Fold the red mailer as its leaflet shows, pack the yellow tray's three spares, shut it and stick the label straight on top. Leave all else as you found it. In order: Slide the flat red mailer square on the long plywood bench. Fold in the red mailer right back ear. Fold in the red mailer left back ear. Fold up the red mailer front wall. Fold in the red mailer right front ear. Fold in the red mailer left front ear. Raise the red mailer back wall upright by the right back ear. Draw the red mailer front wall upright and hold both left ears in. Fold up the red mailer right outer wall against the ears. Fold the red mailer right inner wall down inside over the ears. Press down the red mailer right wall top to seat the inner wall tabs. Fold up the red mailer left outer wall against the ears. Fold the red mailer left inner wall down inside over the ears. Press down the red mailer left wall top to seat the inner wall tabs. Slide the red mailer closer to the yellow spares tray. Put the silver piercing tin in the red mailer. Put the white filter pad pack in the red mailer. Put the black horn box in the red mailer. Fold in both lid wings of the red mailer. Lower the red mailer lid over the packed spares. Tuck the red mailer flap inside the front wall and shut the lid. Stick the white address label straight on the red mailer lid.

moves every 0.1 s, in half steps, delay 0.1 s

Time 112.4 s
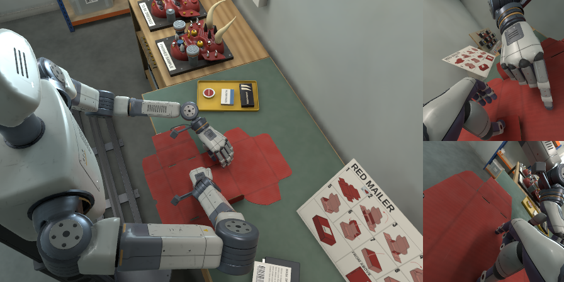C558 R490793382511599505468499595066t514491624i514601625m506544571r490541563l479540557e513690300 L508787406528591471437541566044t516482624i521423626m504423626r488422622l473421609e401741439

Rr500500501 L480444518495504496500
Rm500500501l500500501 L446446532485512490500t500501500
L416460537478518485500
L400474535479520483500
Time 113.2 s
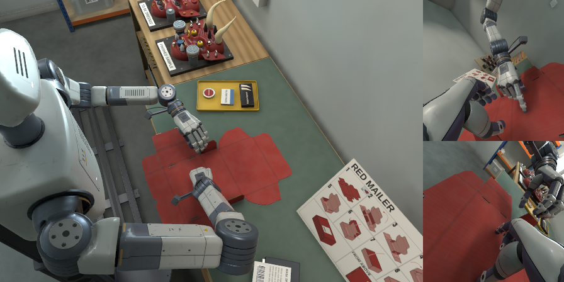C558 R490793382511599505468499595066t514491624i514601625m506544573r490540564l478539558e513690300 L480773413535578449456562565045t515483625i521423626m504423626r488422622l473421609e375737444

L395510466480508490500
L395512462482508491500
L399514457483504489500e421488462
L404518450481498488500
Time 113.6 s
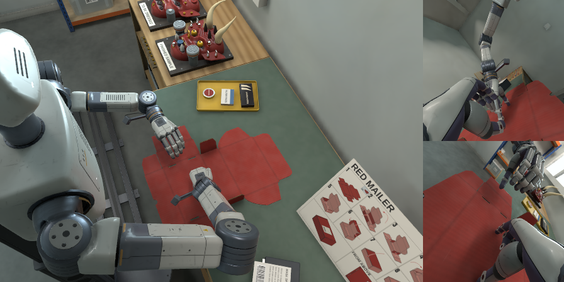C558 R490793382511599505468499595066t514491624i514601625m506544573r490540564l478539558e513690300 L458774405538568438465573559045t515483625i521423626m504423626r488422622l473421609e357736437

L407522441479492487500
L412524434479486487500
L424528437483484489500
L448532453486484492500
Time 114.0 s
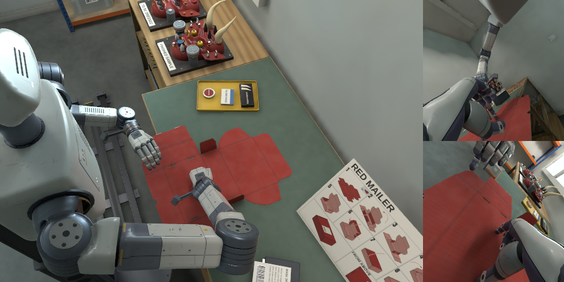C558 R490793382511599505468499595067t514491624i514601625m506544573r490540564l478539558e513690300 L439778393549555432469584545045t515483625i521423626m504423626r488422622l473421609e342734420

L471548469490480494500e486506443
L491570479493474495500
L506576485497474497500
L520562493498478499500
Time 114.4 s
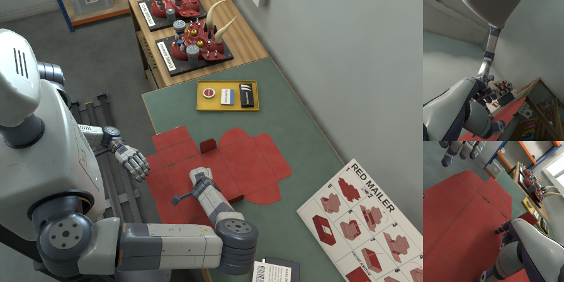C558 R490793382511599505468499595066t514491624i514601625m506544573r490540564l478539558e513690300 L434789386562548438467588534045t515483625i521423626m504423626r488422622l473421609e342737408

L535540503498486499500
L552522515
L550492516501498503500
L529456509504498506500e482488512
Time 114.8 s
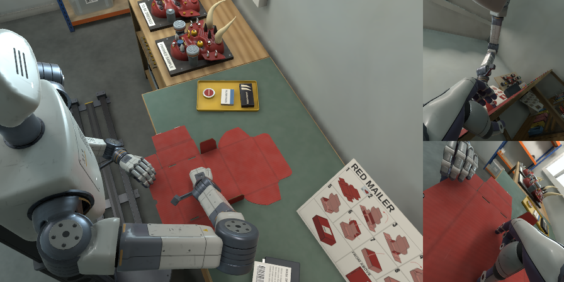C558 R490793382512599505468499595067t514491624i514601625m506544573r490540564l478539558e513690300 L442796388567547443465589530045t515483625i521423626m504423626r488422622l473421609e349741405

L511436504509500510500i500501500m500501500r500501500l500501500e456472519
L515432506512504513500t499499500e459470531
L527438509515506517500t499494499i500502499m500502499r500507500l500506500e474476543
L538448513516504519500t500482497i500507499m500504499l500506500e487480555
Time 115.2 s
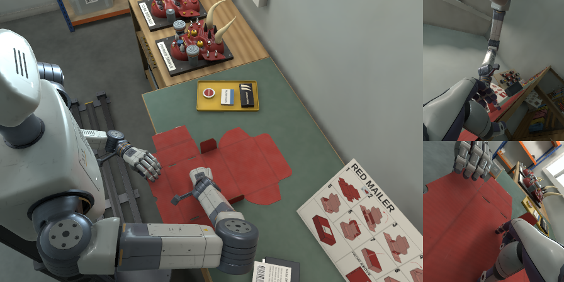C558 R490793382512599504468500595067t514491624i513601624m506544573r490540564l478539558e513690300 L445784389563555445458583536047t516486625i521424625m504424626r488423622l473422609e341736411

L545458516520502521500t501472494i500512498m500507498
L553468519521502523500t502462487i499518496m500509497
L558478523521500523500t501471490i499512497m500506498
L563490525522500522500t496512503i500493502m500498502
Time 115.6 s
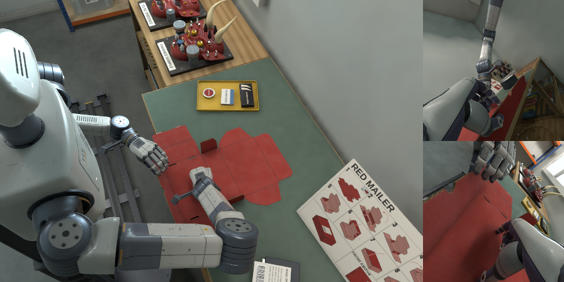C558 R490793382512599504468500595067t514491624i513602624m506544573r490540564l478539558e513690300 L454777392551571452447570548007t520459619i520440622m504433623r488429622l473427609e344733426

Rt502501500 L564506528520500521500t494523508i501490504m500498503r500502500l500502500
L562522529518500520500t497520507
L547522523512498513500
L523514512506498507500
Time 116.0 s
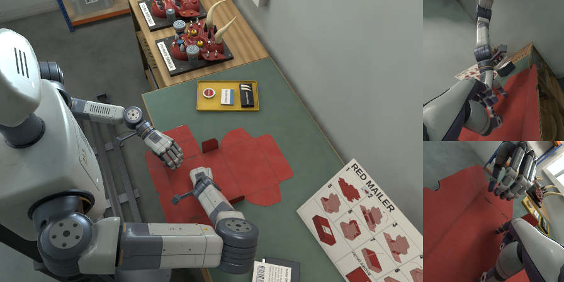C558 R490793382512599504468500595067t513491624i513602624m506544573r490540564l478539558e513690300 L466779398541584463438555556029t515475625i521432626m504431625r488431622l472429609e356734439

L493500501503498503500t500501500i500499500m500499500r500498500l500499500
L465486495503496503500
L453482494506492507500t500502500i500497500m500498500r500497500l500497500
L455488495508488512500m500498500l500498500
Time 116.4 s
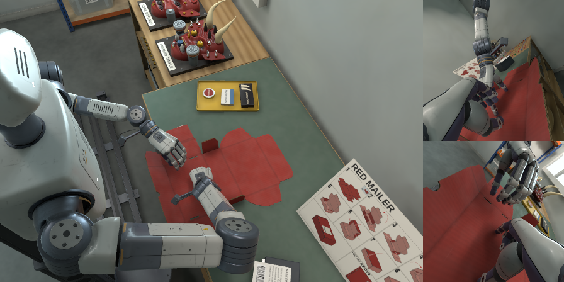C558 R490793382512599504468500595067t513491623i513602624m506544573r490540564l478539558e513690300 L463778398539586466435551556030t515476625i521431626m504430625r488429622l472428609e351730441

L461496495511486515500t500503500i500497500m500497500r500498500l500497500
L464502494513486516500r500498500
L472504495510488513500
L486504498505492509500
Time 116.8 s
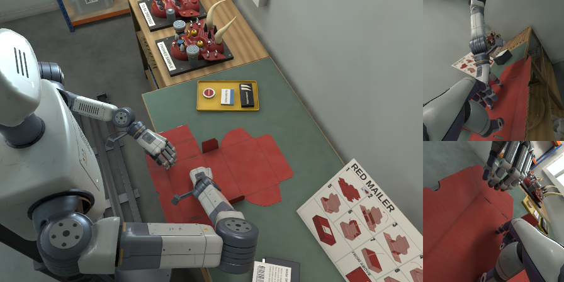C558 R490793382512599504468500595067t513491623i513602624m506544573r490540564l478539558e513690300 L454778398532592477425540553036t515479625i521427626m504427625r488427622l472425609e344726440

L497502501
L504500501500500500500
hold
hold
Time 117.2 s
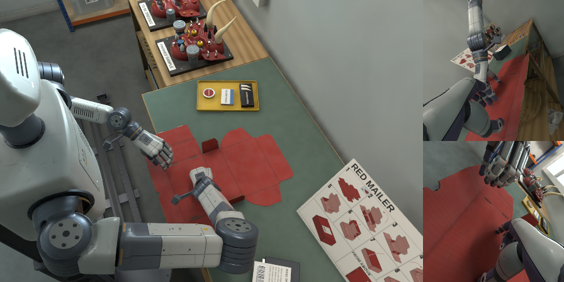C558 R490793382512599504468500595067t513491623i513602624m506544573r490540564l478539558e513690300 L453778398531593479423538552037t515479625i521427626m504427625r488426622l472425609e343726439

L491510511506494511500t500504500i500496500m500496500r500496500l500496500
L483520526511486522500
L478524532514480525500
L478526532516480526500
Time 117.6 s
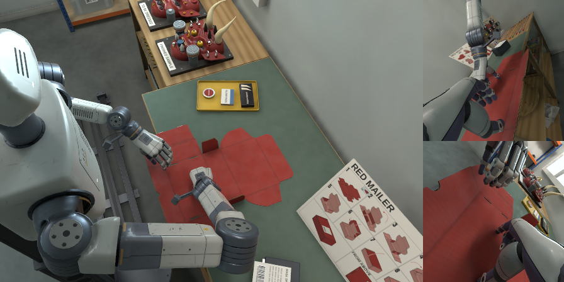C558 R490793382512599504468500595067t513491623i513602624m506544573r490540564l478539558e513690300 L451781401524596485417528549043t515482625i521424626m504424626r488423622l472421609e341728433

L478526532515480528500
L485522533512482524500
L511506530505498509500
L538490524497518492500
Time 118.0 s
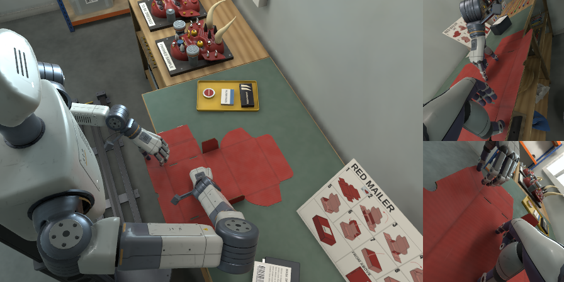C558 R490793382512599504468500595067t513491623i513602624m506544573r490540564l478539558e513690301 L446785408509600496408510539044t515482625i521423626m504423626r488423622l472421609e341730428

L545482518491528484500
L535482510489528480500
L525484502487528480500e527476561
L520486497486528481500r500501500
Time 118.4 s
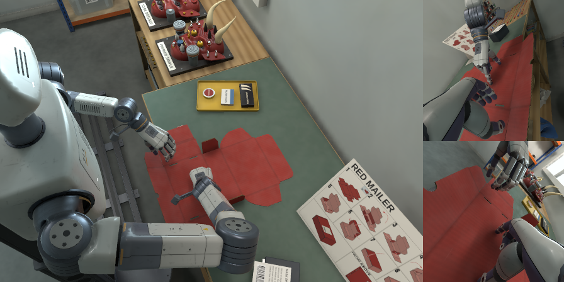C558 R490793382512599504468500595067t513491623i514602624m506544573r490540564l478539558e513690300 L454782411518598488419522554044t515483625i521423626m504423626r488423622l472421609e348726444

L521490496485528483500
L525490491485530483500t500498500i500502500m500502500r500502500l500502500
L529492481489532489500
L532496470495532496500t500496500i500504500m500504500r500504500l500504500
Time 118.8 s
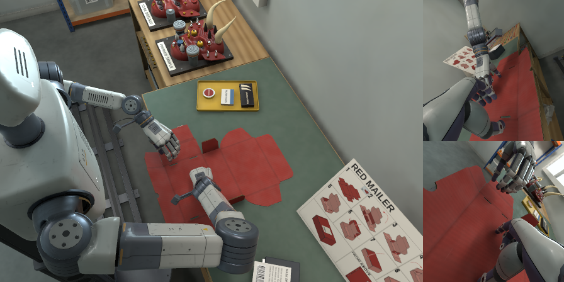C558 R490793382512599504468500595067t513491623i514602624m506544573r490540564l478539558e513690300 L459779409526593474435537567043t515482625i521424626m504424625r488424622l472422609e356727449

L533506460505526504500t501489498i500506499m500503499
L529512454511518509500t500496500i500505500m500505500r500504500l500504500
L521518448513512510500t501488497i500507498m500504499r500503500
L509522445509510506500t500501500i500501500m500503500r500503500l500503500
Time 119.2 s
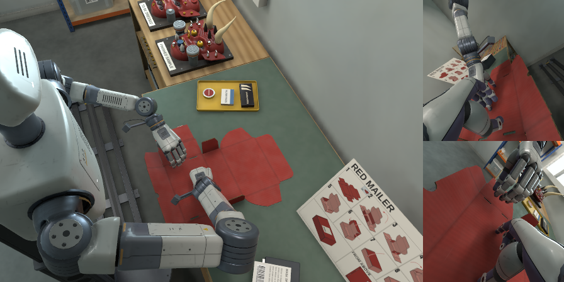C558 R490793382512599504468500595067t513491623i514602624m506544573r490540564l478539558e513690300 L465781400518595474446532578030t515475624i521430625m504429625r488428622l472426609e368732449

L495526444500506500500t500494499i500504500
L486526449494504498500t499505501i500497501m500499500
L487516467494502498500i500499500m500500501
R500512496 L496502490497502497500i500498500
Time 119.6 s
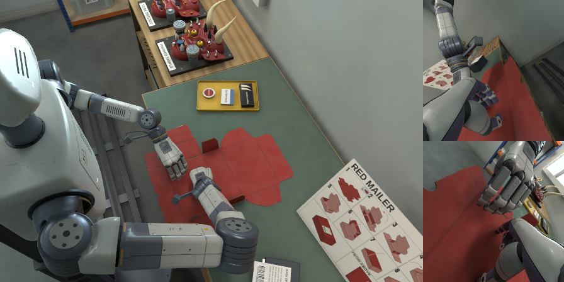C558 R490793382512599504468500595067t513491623i514602624m506544573r490540564l478539558e513690300 L463786389516595473450532581026t515472624i521432625m504430625r488431622l472428609e368736444

R500502496t502501501i502500501m500500501r500500501 L503468508491502494500m500501500
R500490496t502499500i502501500l500500501 L507438516484506491500
R499478497t502497500i501502500m500500501r500500502 L506422517480508490500
R499468497t501507501i500493501m500500501r500500501 L506426517483508489500t500507500i500493500m500493500r500493500l500494500
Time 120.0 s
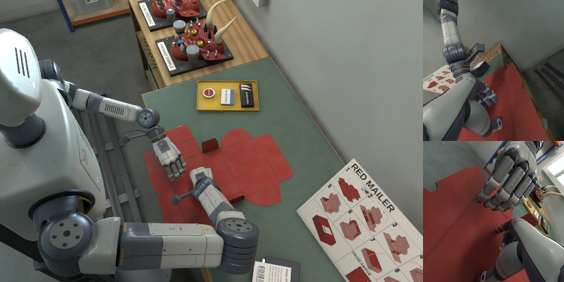C558 R490792382511599504468500595067t515491624i515603625m506544573r490540565l478539559e514688300 L464777390520592466454540579029t515475624i521431625m504431625r488431622l472428609e367733448

R502450484t500514501i500484501 L507454514494504493500t500519500i500481500m500482500r500483500l500482500
R505436465t500513501 L510486508506500500500t500528500i500473500m500473500r500473500l499474496
R505432455501504503500i500489500 L514504503512500503500i500479500m500478500l500481495
R500442451501510503500i500496500 L514508503514500503500r500487499
